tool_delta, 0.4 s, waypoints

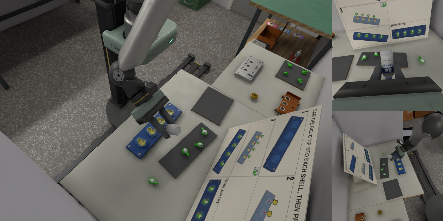R 67 562 329, 67 55 -50, -60 0 -80, 29. Base. Camera 636, 8 81 58, 99 -10 0

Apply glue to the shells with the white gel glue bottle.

R488512507500500500497 B500500500
